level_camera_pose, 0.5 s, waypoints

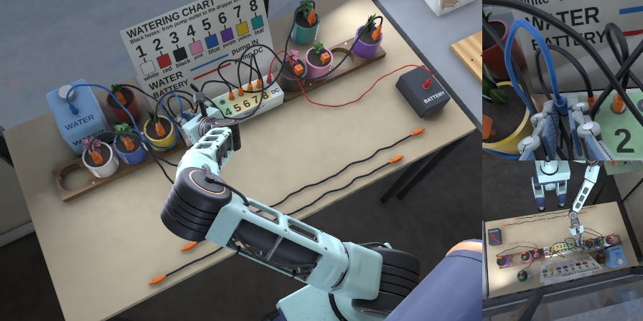R -168 1112 616, -45 70 55, 77 0 63, 13. Base. Camera 1200, -1 92 40, 100 1 0
R458778404455570555577500563013 B500500500

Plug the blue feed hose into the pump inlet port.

R458778404455571555577500563028
